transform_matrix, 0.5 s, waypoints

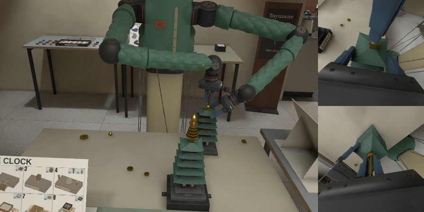R 534 237 299, 0 0 -100, -48 -88 0, 16. L 535 257 237, -2 -81 -58, -100 3 0, 92. Base. Camera 1816 -12 889, -90 -1 -44, -2 100 3
right matrix: 0.878 -0.479 0.001 0.534 -0.479 -0.878 0.005 0.237 -0.001 -0.005 -1.000 0.299; gripper: 0.016
left matrix: -0.016 -1.000 -0.023 0.535 -0.583 0.028 -0.812 0.257 0.812 0.000 -0.583 0.237; gripper: 0.092
base: 0.000 0.000 0.000

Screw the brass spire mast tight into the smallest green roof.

right matrix: 1.000 0.008 -0.004 0.534 0.008 -1.000 0.001 0.237 -0.004 -0.001 -1.000 0.300; gripper: 0.015
left matrix: -0.016 -1.000 -0.024 0.535 -0.583 0.029 -0.812 0.257 0.812 0.001 -0.583 0.236; gripper: 0.087
